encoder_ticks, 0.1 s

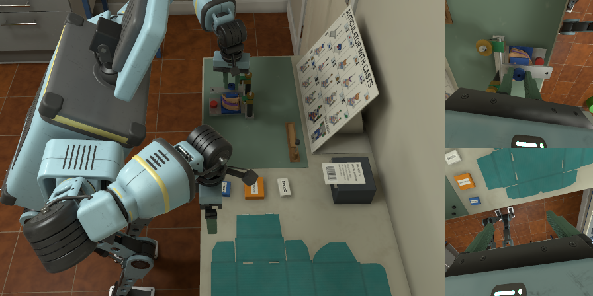R joints 26 128 28 119 132 -87 40, 375 -328 278, 0 0 -100, 0 -100 0, 110. L joints 147 53 -112 121 -78 81 145, 440 242 109, 0 0 -100, -99 15 0, 23. Torso joints 342. Base. Camera 397 -911 1206, 0 63 -78, 100 -2 -1
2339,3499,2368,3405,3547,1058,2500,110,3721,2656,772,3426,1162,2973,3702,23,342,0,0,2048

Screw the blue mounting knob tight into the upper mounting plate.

2336,3501,2369,3403,3547,1059,2499,110,3705,2655,773,3425,1152,2972,3633,0,342,0,0,2048
